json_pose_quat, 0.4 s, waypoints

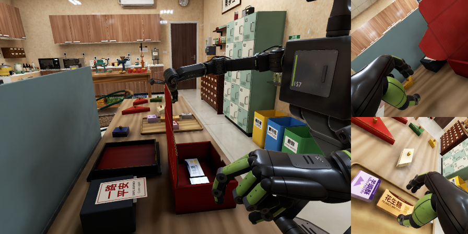R 501 -524 877, 0 1 -100, -15 -99 -1, 61, tips 15 9 124, 24 85 126, 6 84 125, -10 41 66, -21 39 59. L 553 346 959, 46 -26 -85, -75 39 -53, 46, tips 15 -16 124, 24 -77 125, 7 -78 125, -10 -40 66, -21 -39 60. Base. Camera 698 572 1187, -20 -93 -31, -98 22 -3
{"right": {"position": [0.501, -0.524, 0.877], "rotation": [0.003, -0.997, 0.076, -0.001], "gripper": 0.061, "thumb": [0.015, 0.009, 0.124], "index": [0.024, 0.085, 0.126], "middle": [0.006, 0.084, 0.125], "ring": [-0.010, 0.041, 0.066], "little": [-0.021, 0.039, 0.059]}, "left": {"position": [0.553, 0.346, 0.959], "rotation": [0.137, -0.496, 0.823, -0.240], "gripper": 0.046, "thumb": [0.015, -0.016, 0.124], "index": [0.024, -0.077, 0.125], "middle": [0.007, -0.078, 0.125], "ring": [-0.010, -0.040, 0.066], "little": [-0.021, -0.039, 0.060]}, "base": [0.000, 0.000, 0.000]}

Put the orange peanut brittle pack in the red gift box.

{"right": {"position": [0.495, -0.523, 0.818], "rotation": [0.003, -0.997, 0.084, 0.000], "thumb": [0.015, 0.008, 0.124]}, "left": {"index": [0.024, -0.077, 0.126], "ring": [-0.010, -0.041, 0.066], "little": [-0.022, -0.039, 0.059]}}
